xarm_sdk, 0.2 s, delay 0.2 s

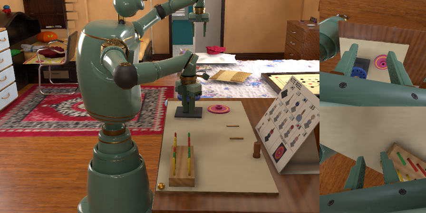R 396 -350 178, 0 1 -100, 69 -73 0, 28. L 462 344 374, 1 0 -100, 99 -11 1, 52. Base. Camera 382 -1775 730, -7 93 -35, 100 6 -3
right.set_servo_cartesian([395.6, -350.3, 178.0, -179.8, -0.4, 43.5])
right.set_gripper_position(217)
left.set_servo_cartesian([462.3, 344.3, 374.5, 179.7, 0.2, 83.4])
left.set_gripper_position(399)
base.move(0.0, 0.0, 0.0)

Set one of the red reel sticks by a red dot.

right.set_servo_cartesian([353.5, -426.3, 156.2, -180.0, -0.2, 44.4])
left.set_servo_cartesian([462.3, 344.5, 374.4, 179.7, 0.2, 83.4])
